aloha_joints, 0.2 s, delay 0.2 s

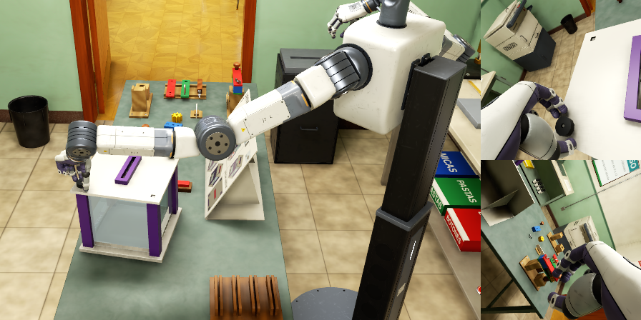R joints -20 64 43 127 91 -71 -43, 429 -380 424, 42 -10 -90, 52 84 15, 22, tips 15 28 124, 24 65 125, 6 66 125, -10 41 66, -21 39 59. L joints 44 49 25 35 46 -81 -66, 524 701 242, 0 -1 -100, -97 25 0, 39, tips 15 -20 125, 23 -74 125, 6 -74 125, -10 -40 64, -21 -39 58. Torso joints 862. Base. Camera -586 1364 1134, 54 -64 -54, -75 -66 5
[0.763, 0.862, 0.442, 0.618, 0.796, -1.422, -1.159, 0.41, 0.015, -0.020, 0.125, 0.023, -0.074, 0.125, 0.006, -0.074, 0.125, -0.010, -0.040, 0.064, -0.021, -0.039, 0.058, -0.344, 1.119, 0.748, 2.221, 1.594, -1.233, -0.745, 0.23, 0.015, 0.028, 0.124, 0.024, 0.065, 0.125, 0.006, 0.066, 0.125, -0.010, 0.041, 0.066, -0.021, 0.039, 0.059, 0.862, 0.000, 0.000, 0.000]

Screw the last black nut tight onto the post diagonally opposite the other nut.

[0.530, 0.761, 0.544, 0.999, 0.617, -1.317, -0.578, 0.41, 0.015, -0.019, 0.125, 0.023, -0.074, 0.125, 0.006, -0.074, 0.125, -0.010, -0.040, 0.066, -0.021, -0.039, 0.058, -0.344, 1.118, 0.748, 2.220, 1.595, -1.233, -0.746, 0.23, 0.015, 0.027, 0.125, 0.024, 0.065, 0.125, 0.006, 0.066, 0.125, -0.010, 0.041, 0.065, -0.021, 0.039, 0.059, 0.862, 0.000, 0.000, 0.000]
